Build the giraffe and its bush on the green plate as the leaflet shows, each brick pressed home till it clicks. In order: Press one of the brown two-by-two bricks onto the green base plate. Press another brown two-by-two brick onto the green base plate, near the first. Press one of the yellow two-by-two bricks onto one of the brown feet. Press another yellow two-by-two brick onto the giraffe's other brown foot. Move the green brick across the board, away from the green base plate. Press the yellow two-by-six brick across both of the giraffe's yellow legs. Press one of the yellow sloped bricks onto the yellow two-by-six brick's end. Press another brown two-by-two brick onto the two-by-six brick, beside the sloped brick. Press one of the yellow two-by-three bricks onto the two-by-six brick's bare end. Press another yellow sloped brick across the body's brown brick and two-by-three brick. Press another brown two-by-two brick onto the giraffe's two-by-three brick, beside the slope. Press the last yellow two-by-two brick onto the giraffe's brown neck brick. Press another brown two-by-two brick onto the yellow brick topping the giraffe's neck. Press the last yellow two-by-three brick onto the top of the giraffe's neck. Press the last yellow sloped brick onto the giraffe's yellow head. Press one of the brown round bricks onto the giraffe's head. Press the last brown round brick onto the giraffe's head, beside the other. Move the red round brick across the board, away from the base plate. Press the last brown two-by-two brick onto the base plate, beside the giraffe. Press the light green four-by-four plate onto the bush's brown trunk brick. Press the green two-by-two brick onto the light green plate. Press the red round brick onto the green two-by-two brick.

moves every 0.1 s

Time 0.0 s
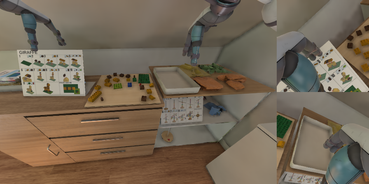C536 R560531356500600499521501598119t521486652i530630654m506630655e642518269 L394520378500600501478501402119t521514652i530370654m506370654e341541281

hold
B503503500
B510510500
B518518500
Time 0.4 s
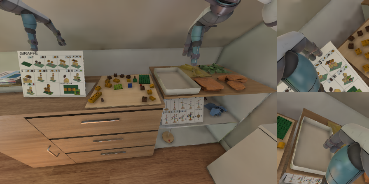C536 R560530356500600500521500598119t521486652i530630654m506630655e642519269 L394519378500600501478501402119t521514652i530370654m506370654e341541281

B525525500
B528528500
B527526500
B521520500
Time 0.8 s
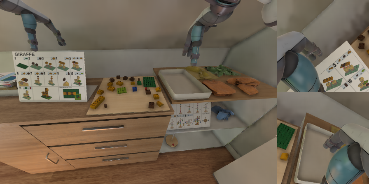C536 R560531356500600499521501598119t521486652i530630654m506630655e644518266 L394521378501600500478500402119t521514652i530370654m506370654e343541279

B511512500
hold
hold
hold
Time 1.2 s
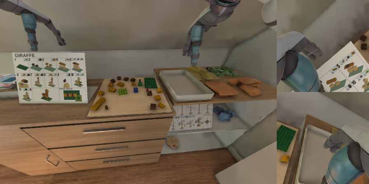C536 R560530356500600499521501598119t521486652i530630654m506630655e642518269 L394520378500600501478501402119t521514652i530370654m506370654e341541282

hold
hold
hold
hold
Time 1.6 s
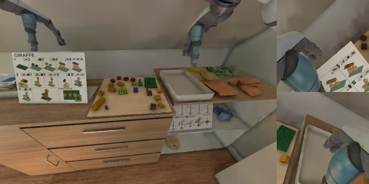C536 R560531356500600499521501598119t521486652i530630654m506630655e643518269 L394521378500600501478501402119t521514652i530370654m506370654e341541281

hold
hold
hold
R488509512500502500500t500501501i500499501m500498500
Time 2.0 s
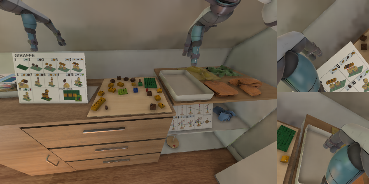C536 R559531356500600499522501598119t521486652i530630654m506630655e642518269 L394520378500600501478501402119t521514652i530370654m506370654e341541281

R476518523500504500500t500505501i500495501m500495500
R467525530500504500500t500508501i500492501m500492500
R466526532500505500500t500511501i500491500m500490500e472504531
R466527533501505500500t500512501i500495499m500489500e469503531
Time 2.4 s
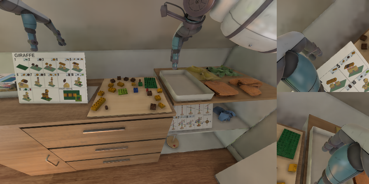C536 R546541369500600498528502596104t521495653i530618657m506621654e633520280 L394520378500600501478501402119t521514652i530370654m506370654e341541281

R466525532501505500500i500497498m500489500
R466526532501505500500i500496499m500489500
R465526532501505500500t500501498i500493499m500489500
R465527532501505500500t500504499i500491500m500489500e464509527
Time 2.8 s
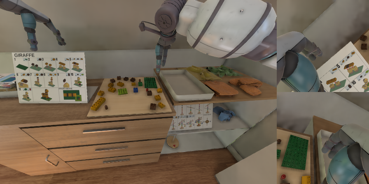C536 R532552383500600498535502594085t521503654i530611655m506607654e618523294 L394520378500600501478501402119t521514652i530370654m506370654e341541281

R466526532501505500500t500508500i500490500m500489500e463507525
R466526532501505500500t500510500i500489500m500489500e461507524
R466527532502505500500t500511500i500489500m500489500e460510523
R465527533502505500500t500510500i500489500m500495500e459511521
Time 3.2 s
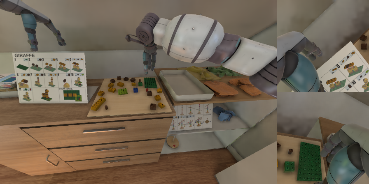C536 R518563396500600499542501591060t521514653i530598655m506593655e602527304 L394520378500600501478501402119t521514652i530370654m506370654e341541281

R466527533501505500500t500510500i500495500m500496500e456509520
R466526532501505500500t500509500i500495500
R466526532502505500500t500501500m500497500
R466526532502505500500t501510498i500489498m500495499
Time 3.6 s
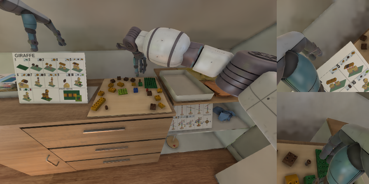C536 R504574410500600499549501587048t521522653i530591655m506590654e583531313 L394520378500600501478501402119t521514652i530370654m506370654e341541281

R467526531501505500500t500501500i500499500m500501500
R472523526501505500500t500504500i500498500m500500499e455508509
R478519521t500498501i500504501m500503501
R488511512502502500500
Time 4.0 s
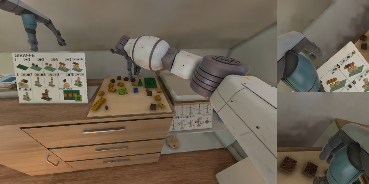C536 R493583420500600498553501585044t522526653i530589655m506590654e564535317 L394521378500600501478501402119t521514652i530370654m506370654e341541281

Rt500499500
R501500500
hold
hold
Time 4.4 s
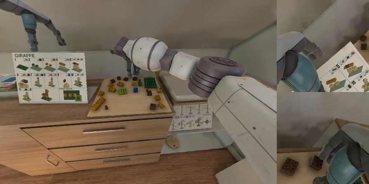C536 R493584421500600500554500584045t522525653i530590655m506591655e562536317 L394520378500600501478501402119t521514652i530370654m506370654e341541281

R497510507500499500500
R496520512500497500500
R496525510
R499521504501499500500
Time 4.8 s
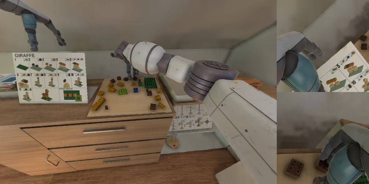C536 R492589424500600501552499585043t522525653i529589654m506589654e559539318 L394520378500600501478501402119t521514652i530370654m506370654e341541281

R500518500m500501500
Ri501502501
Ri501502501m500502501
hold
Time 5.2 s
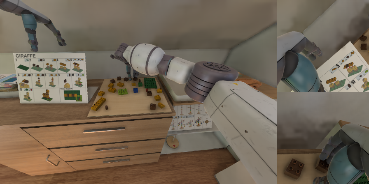C536 R492590425501600504552496585043t522525653i529589654m506589654e560541318 L394520378500600501478501402119t521514652i530370654m506370654e341541282

R500514502i501503501m500503501
R500505502e498497500
R501494502i502504502m499504501
R504486502
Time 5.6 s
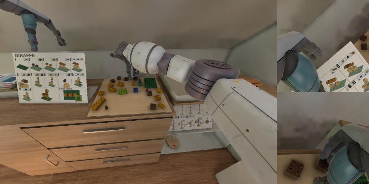C536 R492588424501600501552499586047t522525653i531592655m506592655e560538317 L394521378500600501478501402119t521514652i530370654m506370654e341541281

R507482502498499501500i500501500m500501500
R512486502i499498499m500499500
R515492503500499500500
R511498503500499500500
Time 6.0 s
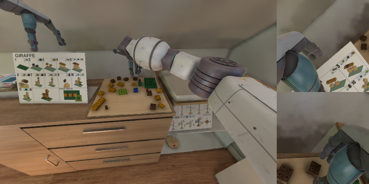C536 R497583426500600501551499586046t522525653i530591655m505592655e562536317 L394520378500600501478501402119t521514652i530370654m506370654e341541281

hold
R500501501
hold
R500501501
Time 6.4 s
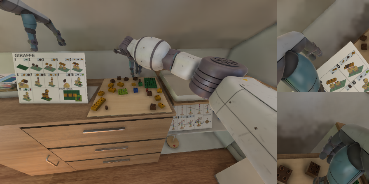C536 R498583426500600500550500586046t522525653i530591655m505591655e563536317 L394520378500600501478501402119t521514652i530370654m506370654e341541281

R498507506500499500500
R497513511
R497518510500499500500
R497518506500499500500e495506500
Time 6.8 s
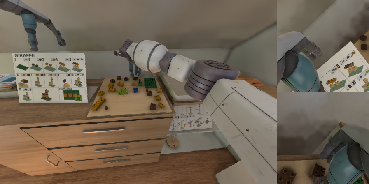C536 R497589429500600500549500587046t522525653i530591655m505591655e560539317 L394520378500600501478501402119t521514652i530370654m506370654e341541281

R499517502
R501512500
R501508500
hold
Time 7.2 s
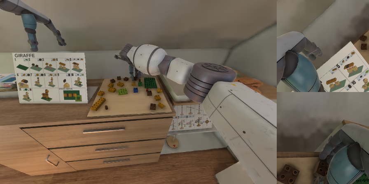C536 R497593430500600500549500587046t522525653i530591655m505591655e559541317 L394520378500600501478501402119t521514652i530370654m506370654e341541281

hold
hold
R500500500t500503500i500496500m500496500
Rt500505500i500495500m500494500
Ri500495500
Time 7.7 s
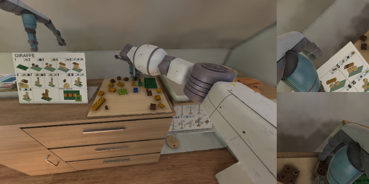C536 R497593430500600500549500587038t522528653i530587655m505587655e559541318 L394520378500600501478501402119t521514652i530370654m506370654e341541281

Rt500504500i500495500m500494500
Rt500504500i500495500m500494500
Rt500504500i500495500m500494500
Rt500504500i500495500m500494500
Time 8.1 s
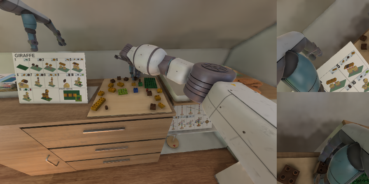C536 R497593430500600500549500587029t522532653i530582655m505581655e559541318 L394520378500600501478501402119t521514652i530370654m506370654e341541281

Rt499500500i500498500m500499500
Rt500511497i500494498m501496498
Rt502523494i500487496m501493497
Rt503532490i500482494m501490496
